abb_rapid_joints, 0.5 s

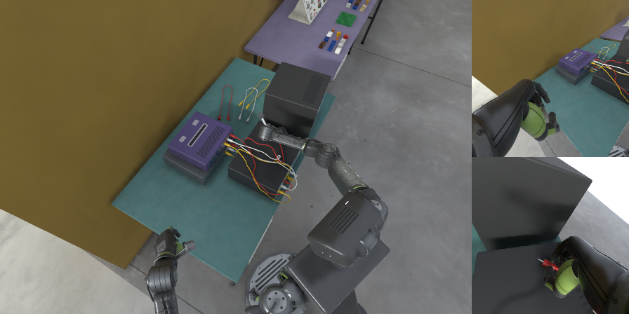R joints 71 26 -78 51 37 -97 137, 626 -358 130, 26 -8 -96, -29 -96 1, 0, tips 18 35 106, 19 56 108, 6 45 62, -10 43 56, -22 41 51. L joints 87 96 -59 120 106 -71 36, 377 336 419, 0 -42 -91, -100 0 0, 11, tips 18 -28 106, 18 -65 107, 6 -44 74, -10 -40 66, -21 -39 59. Torso joints 455. Base. Camera 69 343 1391, 40 -31 -86, -61 -79 0
T_ROB_R: MoveAbsJ [70.9,26.1,-78.0,51.4,37.4,-97.3,137.1], vmax, fine, tool0;
T_ROB_R: g_MoveTo 0.4;
T_ROB_R: Set_thumb [18.0,35.0,105.7];
T_ROB_R: Set_index [18.6,55.8,107.9];
T_ROB_R: Set_middle [6.1,44.9,62.3];
T_ROB_R: Set_ring [-9.9,43.2,55.8];
T_ROB_R: Set_little [-21.7,41.2,51.0];
T_ROB_L: MoveAbsJ [87.4,95.5,-58.6,119.8,106.4,-70.8,36.5], vmax, fine, tool0;
T_ROB_L: g_MoveTo 11.4;
T_ROB_L: Set_thumb [17.9,-28.2,106.4];
T_ROB_L: Set_index [17.6,-65.5,107.4];
T_ROB_L: Set_middle [5.9,-43.8,74.2];
T_ROB_L: Set_ring [-10.1,-40.2,66.3];
T_ROB_L: Set_little [-21.3,-38.7,59.4];
Set_torso [454.6];
Set_base [0.0,0.0,0.0];

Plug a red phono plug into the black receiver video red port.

T_ROB_R: MoveAbsJ [69.8,40.3,-74.8,72.0,44.1,-94.5,135.8], vmax, fine, tool0;
T_ROB_R: g_MoveTo 0.0;
T_ROB_R: Set_thumb [20.1,51.7,96.2];
T_ROB_R: Set_index [22.3,39.2,97.0];
T_ROB_R: Set_middle [6.1,45.0,62.2];
T_ROB_R: Set_ring [-10.0,43.5,55.6];
T_ROB_R: Set_little [-20.9,40.5,51.7];
T_ROB_L: MoveAbsJ [87.4,95.6,-58.6,119.9,106.4,-70.8,36.5], vmax, fine, tool0;
T_ROB_L: g_MoveTo 11.8;
T_ROB_L: Set_thumb [17.9,-27.4,107.0];
T_ROB_L: Set_index [17.5,-65.0,107.3];
T_ROB_L: Set_middle [5.8,-43.9,74.4];
T_ROB_L: Set_ring [-10.1,-40.2,66.4];
T_ROB_L: Set_little [-21.0,-38.7,59.4];
Set_base [0.1,0.1,0.0];
